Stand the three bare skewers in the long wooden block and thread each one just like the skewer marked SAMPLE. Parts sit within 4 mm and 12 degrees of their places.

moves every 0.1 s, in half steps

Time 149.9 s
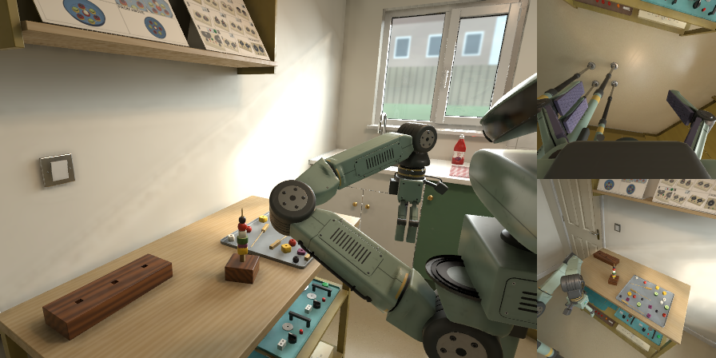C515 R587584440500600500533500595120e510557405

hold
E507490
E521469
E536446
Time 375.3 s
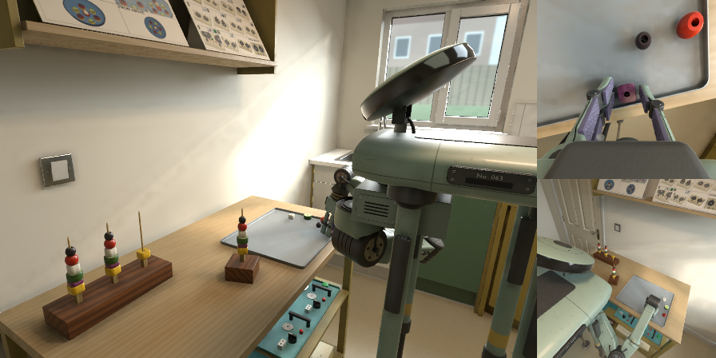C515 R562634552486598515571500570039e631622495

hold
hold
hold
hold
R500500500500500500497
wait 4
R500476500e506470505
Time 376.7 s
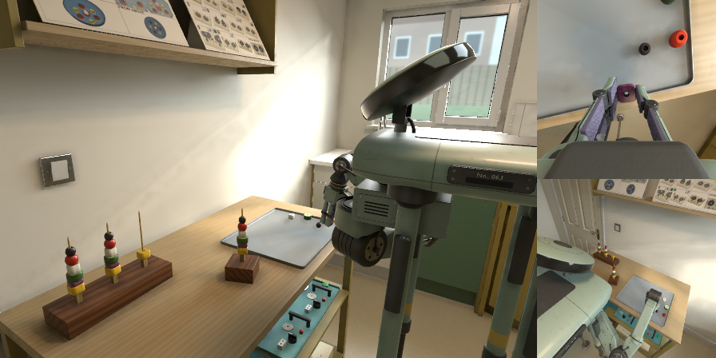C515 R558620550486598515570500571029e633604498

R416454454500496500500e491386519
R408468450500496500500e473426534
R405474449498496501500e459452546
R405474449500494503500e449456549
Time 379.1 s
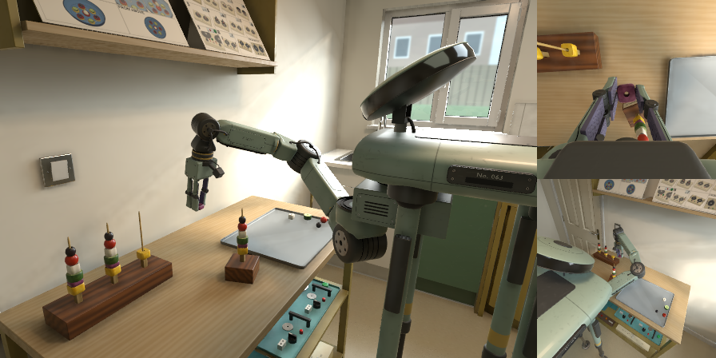C515 R439582485484598511556500583029e525551517

R405472449
R405472449500496503500
R408472450502496503500
R408472450502494503500
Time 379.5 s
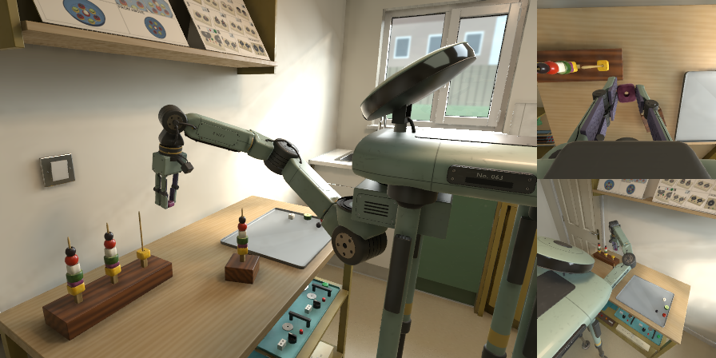C515 R419576474484598511553499585029e506549502

R412474455
R431480465500496503500
R454486476
R476492490
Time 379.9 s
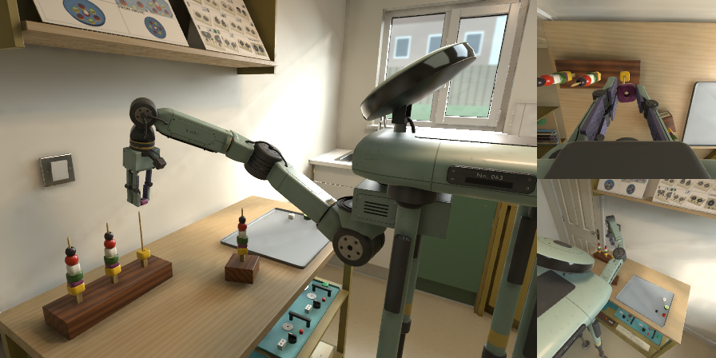C515 R404572466483598510551500586029e493549486

R492498499
hold
hold
hold
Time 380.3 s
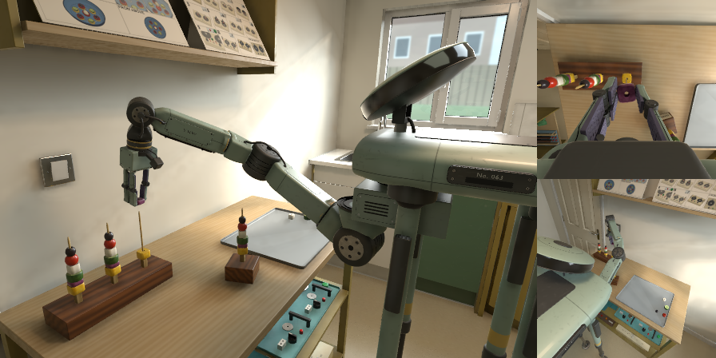C515 R403572466482598510551500586029e493549485

R500516503
R498534504
R498540504
R501536502
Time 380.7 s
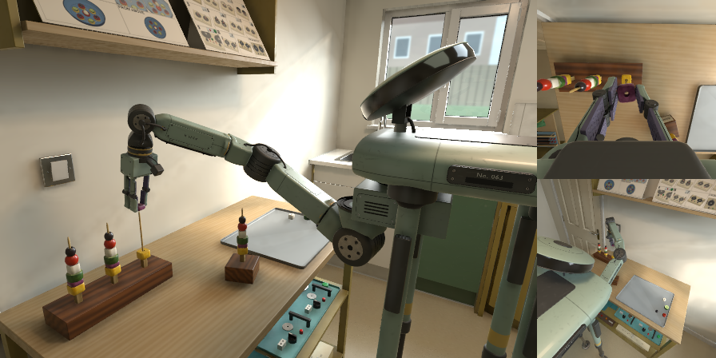C515 R403576466482598510551500586029e493551488

R502542499
R500554500
R500570500502500503500
R503574500505500507500
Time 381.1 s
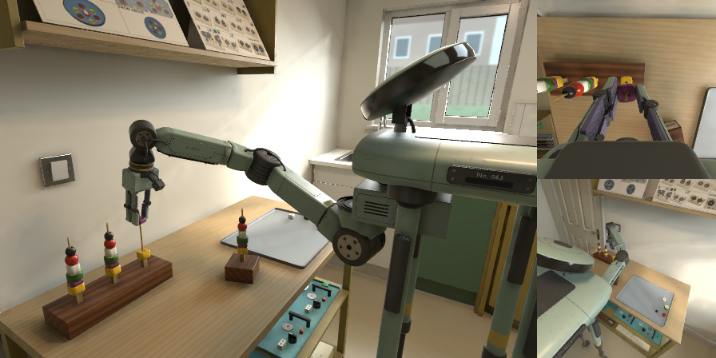C515 R403586466482598511551500586029e494555494

R503566500508500514500
R502554499512500521500e522524541
R503552498515500524500e520532542
R505550497513500525500e519528538
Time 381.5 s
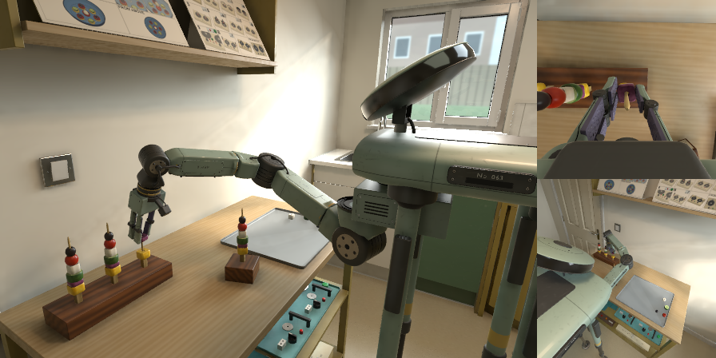C515 R404602466468593520551499586029e498561502

R503542498509500516500e516518526
R502536499e505518514
R500520500501500502500e501508504
hold
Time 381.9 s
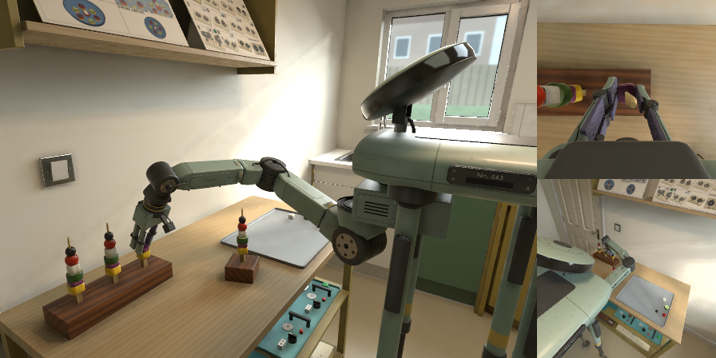C515 R404609466461589523551500586029e500564506

hold
hold
R500502500500500500512
hold
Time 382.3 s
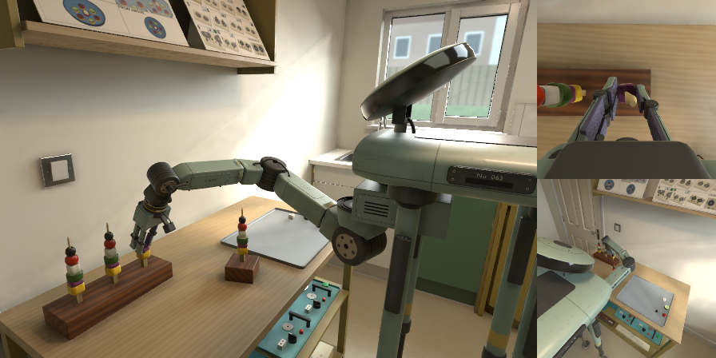C515 R404609466461589523551500586030e500564506

hold
hold
hold
hold
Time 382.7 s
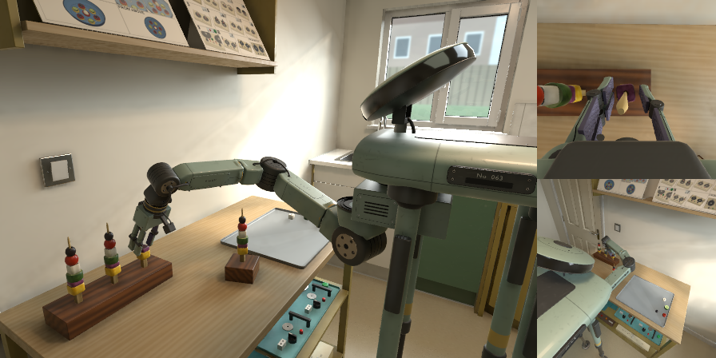C515 R404609466461589523551500586042e500564506

R517486490
R539472479
R563458475499502498500e520490515
R576456486499504498500e525502524
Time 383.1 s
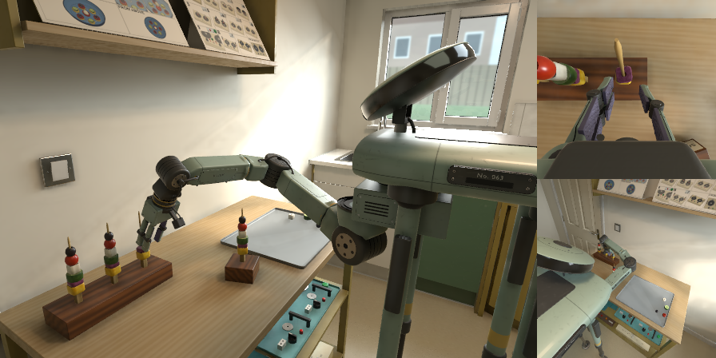C515 R414603462461589523551500586042e503562508

R568474530499508498500e542506539
R554496577498512497507e557510550
R544508601498514497500e566512551
R544512604499514496500e569514549
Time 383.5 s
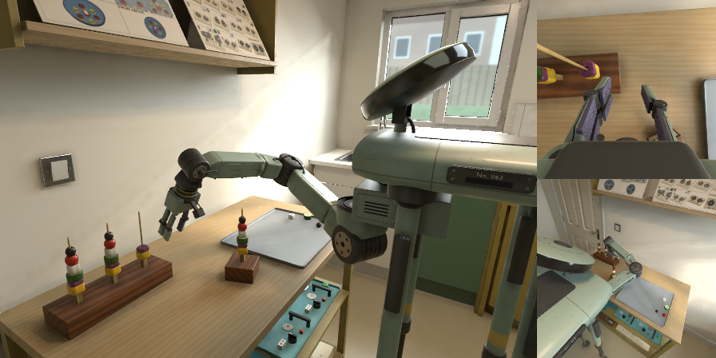C515 R425601475463590525557500582048e514564517

R549512600499516496500
R555514598499520498500
R561514594499522498500
R568512589499524498500
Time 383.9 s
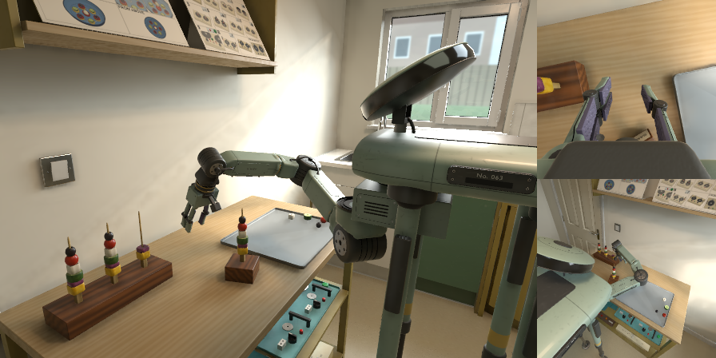C515 R436604496468590529568500573049e530566526

R575512582499528498500
R580514578498530497500e575512523
R583512576499530496500e574512518
R582512574500530497500
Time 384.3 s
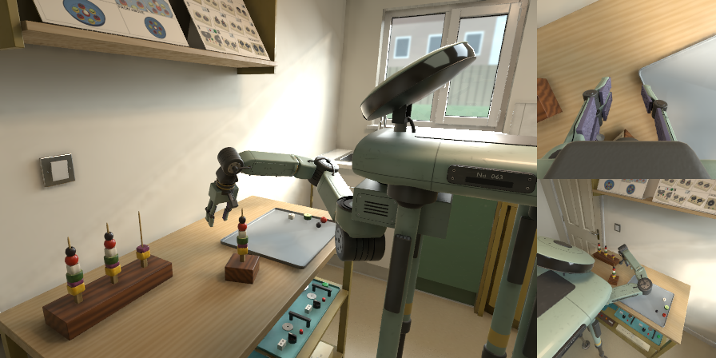C515 R453607513476591534582500558049e548569531

R584514573499532498500
R584514573498532497500
R582512574498530497500
R582512574499530498500
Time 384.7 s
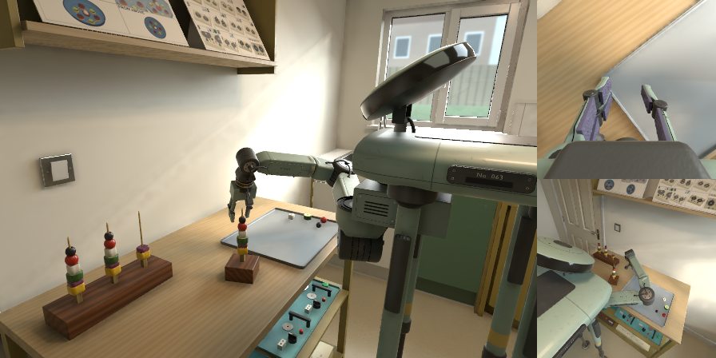C515 R473610531486592537594500535049e565570533

R582512574499530498500e581486487
R585512575499532498500e579480481
R582510574499530498500e569494483
R582512574497530500500
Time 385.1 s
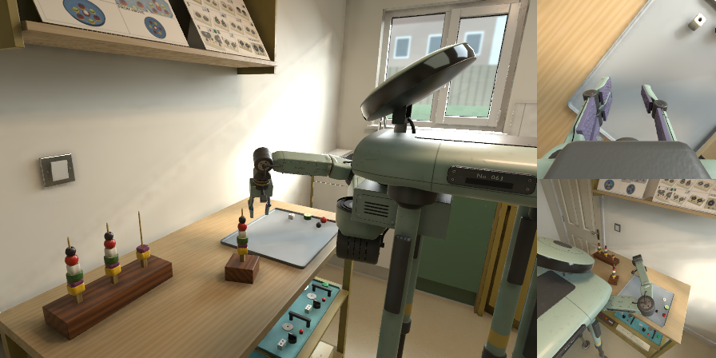C515 R491612547495592538599500513049e582569530

R582512574497530500500
R585512575499530498500
R584512573500530500500
R581514573500530500500
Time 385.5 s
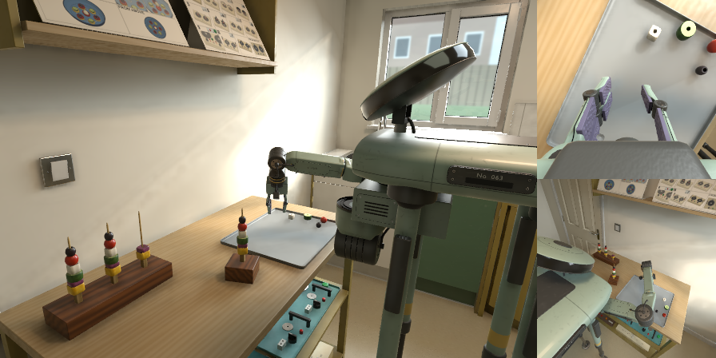C515 R509615563503593537600500490048e594571526

R581512573497530500500
R582512574497530500500
R582512571500530500500
R584512573500530500500e525512490
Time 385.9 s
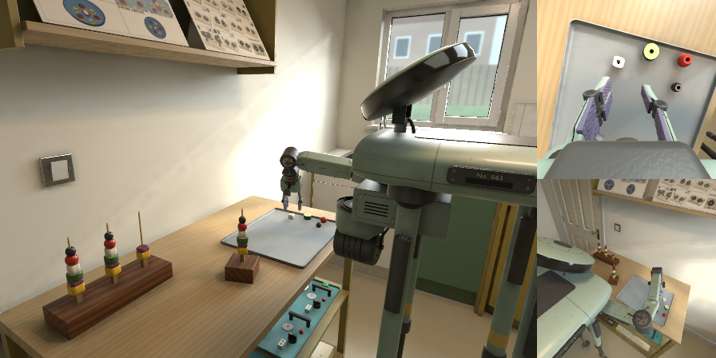C515 R527618579511594534595500468049e602573523

R581512573500530500500e518516494
R576512569500528500500
R564510555500522500500
R541506537500514500500
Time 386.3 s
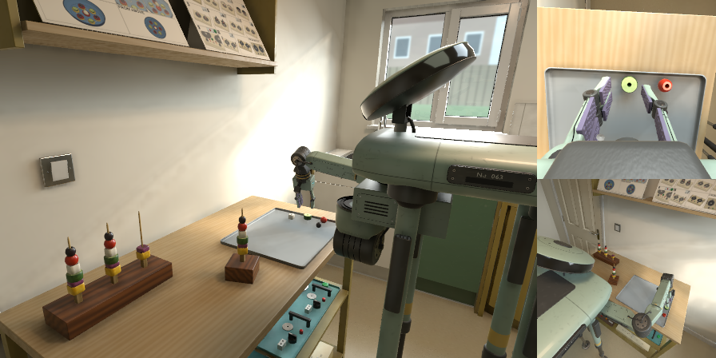C515 R541620591516594530588500453049e605576522

R520502518500508500500
hold
hold
hold
